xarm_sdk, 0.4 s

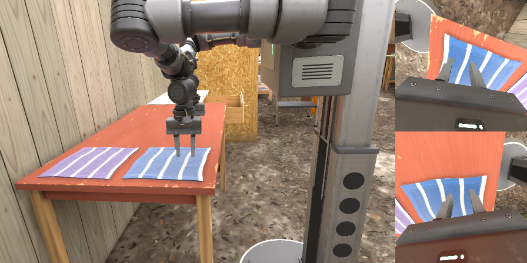R 416 -148 887, 3 3 -100, -100 -4 -3, 38. L 407 77 887, 3 0 -100, 100 5 3, 38. Base. Camera 265 809 1207, 12 -94 -32, -99 -11 -6
right.set_servo_cartesian([415.6, -148.2, 887.1, -178.0, 1.8, -87.4])
right.set_gripper_position(295)
left.set_servo_cartesian([406.6, 77.2, 886.9, 178.2, -0.1, 93.1])
left.set_gripper_position(297)
base.move(0.0, 0.0, 0.0)

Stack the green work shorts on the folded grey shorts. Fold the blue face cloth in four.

right.set_servo_cartesian([363.6, -135.7, 842.7, -179.7, 0.0, -91.9])
left.set_servo_cartesian([372.5, 95.2, 842.7, 179.9, -0.1, 88.3])
